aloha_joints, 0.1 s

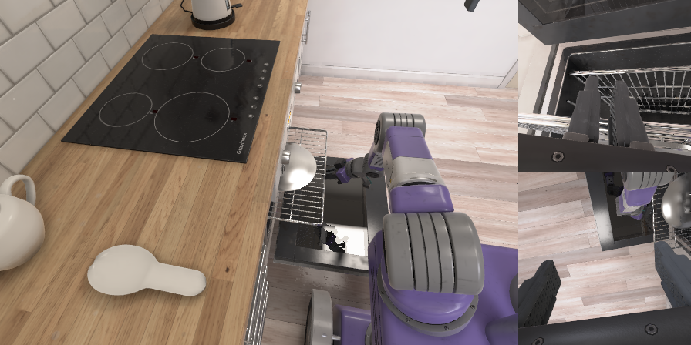R joints -45 44 -9 35 -11 114 35, 426 57 1211, 0 0 -100, 0 100 0, 94. L joints 0 96 -15 65 -95 41 150, 548 259 524, 32 58 -75, -88 47 0, 15. Torso joints 149. Camera -166 368 1426, 60 15 -79, 18 -98 -4
[-0.007, 1.681, -0.266, 1.136, -1.652, 0.719, 2.626, 0.16, -0.783, 0.764, -0.149, 0.608, -0.187, 1.988, 0.605, 1.00, 0.149]

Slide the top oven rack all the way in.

[0.046, 1.654, -0.314, 1.151, -1.698, 0.660, 2.641, 0.16, -0.783, 0.764, -0.149, 0.608, -0.187, 1.988, 0.605, 1.00, 0.149]
